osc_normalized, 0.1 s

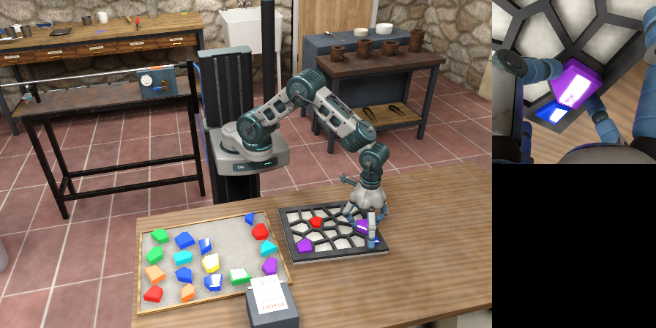R 546 326 848, 0 0 -100, 23 97 0, 40, tips 0 -30 156, 98 0 156, 0 29 158, -97 0 156. Base. Camera 1409 -202 1729, -82 14 -55, 20 98 -5

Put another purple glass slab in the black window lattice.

[0.000, 0.000, -0.010, 0.000, 0.000, 0.000, 0.68, 0.000, 0.000, 0.000, 0.000, 0.000, 0.000, 0.000, 0.000, 0.000, 0.000, 0.000, 0.000, 0.000, 0.000, 0.000]
